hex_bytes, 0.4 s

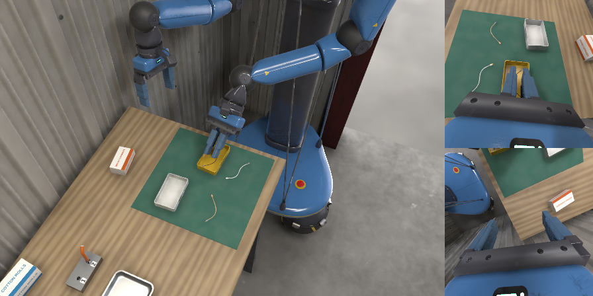R -182 878 814, 5 97 -24, -58 -17 -80, 94. L -27 976 678, -39 65 -66, -86 0 51, 14. Camera 1020, 0 82 58, 100 0 0

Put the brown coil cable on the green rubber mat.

8018008008008008000007A1800955800800800D9B
